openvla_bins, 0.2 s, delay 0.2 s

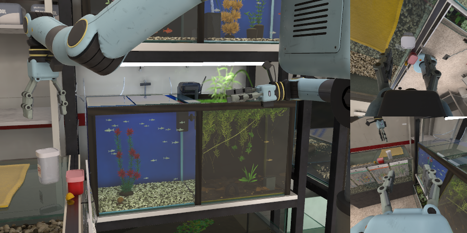R 187 -65 1186, -99 13 -2, -4 -14 99, 68. L -344 -6 942, 0 99 17, 79 -11 60, 76. Camera 351, 0 -98 -18

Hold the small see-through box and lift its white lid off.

128 140 130 128 128 128 167 128 141 130 128 128 128 186
